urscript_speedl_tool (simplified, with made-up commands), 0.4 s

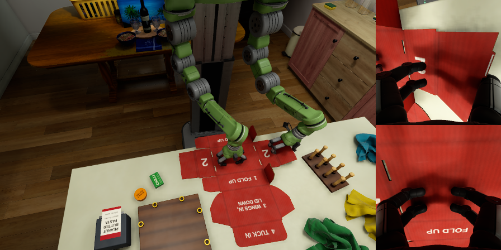R 192 928 477, 2 100 -2, 99 -2 13, 44, tips 19 -30 130, 18 30 130, -18 30 131, -18 -30 130. L 438 911 526, -35 93 -5, 93 35 13, 44, tips 18 31 131, 18 -30 130, -18 -30 130, -18 30 131. Base. Camera 929, -2 79 61, 100 3 0

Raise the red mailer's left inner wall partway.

right: speedl(in_tool([0.000, 0.001, -0.001, 0.00, 0.00, 0.00]), a=5)
right: rq_move(149)
right: set_thumb([0.000, 0.000, 0.000])
right: set_index([0.000, 0.000, 0.000])
right: set_middle([0.000, 0.000, 0.000])
right: set_ring([0.000, 0.000, 0.000])
left: speedl(in_tool([0.000, -0.105, -0.062, 0.06, 0.01, 0.00]), a=5)
left: rq_move(168)
left: set_thumb([0.000, 0.000, 0.000])
left: set_index([0.000, 0.000, 0.000])
left: set_middle([0.000, 0.000, 0.000])
left: set_ring([0.000, 0.000, 0.000])
set_base([0.000, 0.000, 0.000])
